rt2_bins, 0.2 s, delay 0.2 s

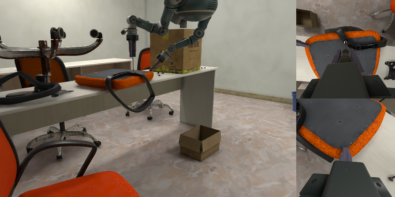R 305 131 832, 46 53 -71, 76 -65 0, 0. L 243 352 961, 1 0 -100, -28 96 0, 30. Camera -1031 1351 1075, 72 -64 -25, -67 -74 -1

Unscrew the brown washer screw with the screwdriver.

0 128 128 128 128 128 128 255 127 127 128 128 128 39 254
